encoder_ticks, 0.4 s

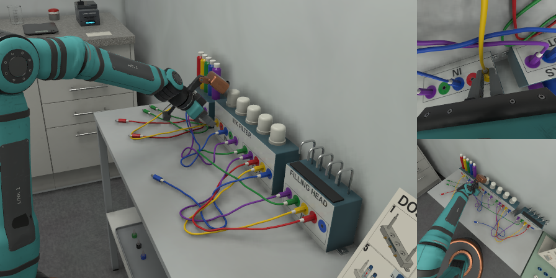R joints -36 3 114 -42 28 65, 692 371 68, 70 12 -71, -7 99 9, 13. Camera 240 -906 710, 29 84 -46, 95 -32 2
1639,2080,3341,1568,2366,2792,13

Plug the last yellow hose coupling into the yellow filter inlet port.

1631,2099,3326,1494,2398,2824,0
